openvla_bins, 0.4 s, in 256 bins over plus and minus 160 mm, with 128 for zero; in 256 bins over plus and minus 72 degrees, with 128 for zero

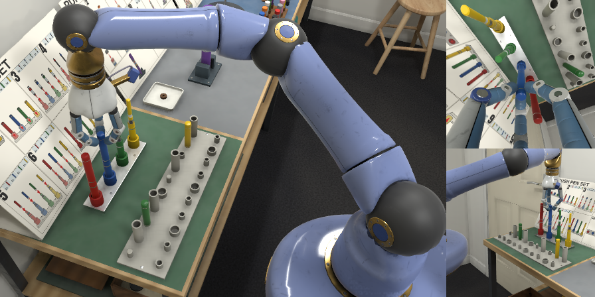R -248 -25 846, -8 65 76, 22 75 -62, 13, tips 0 -14 147, 13 8 147, -12 7 148. Base. Camera 801, 7 -65 -75

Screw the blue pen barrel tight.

128 128 129 123 164 170 0 128 135 124 121 124 123 134 124 124 128 128 128
